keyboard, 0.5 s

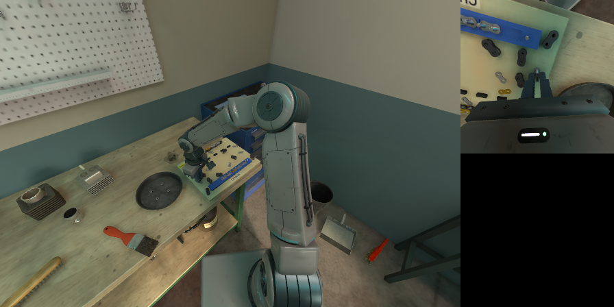R -143 602 457, 0 100 0, -47 0 -88, 10. Base. Camera 643, 0 70 72, 100 0 0

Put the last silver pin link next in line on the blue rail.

> a1 f5 x10
